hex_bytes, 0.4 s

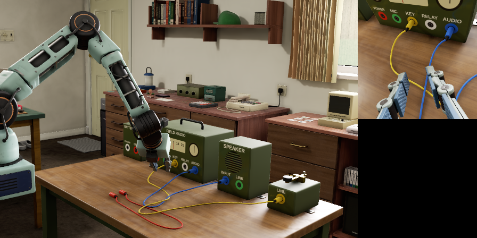R -51 448 1453, 13 68 73, 98 0 -17, 32. Base. Camera 541, 0 19 98, 100 -2 0

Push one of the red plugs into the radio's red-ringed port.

6BE688691ABC817591C46800800800
